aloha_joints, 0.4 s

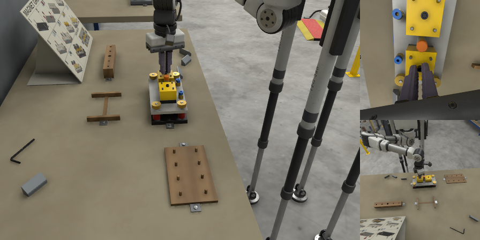R joints 52 111 -87 125 -71 81 145, 617 89 112, 0 0 -100, 95 30 0, 8. Torso joints 620. Base. Camera 688 1062 608, -10 -81 -58, -99 11 2
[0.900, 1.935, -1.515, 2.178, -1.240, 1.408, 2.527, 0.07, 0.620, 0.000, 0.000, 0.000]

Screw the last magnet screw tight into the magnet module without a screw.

[0.903, 1.954, -1.526, 2.181, -1.232, 1.387, 2.740, 0.21, 0.620, 0.000, 0.000, 0.000]
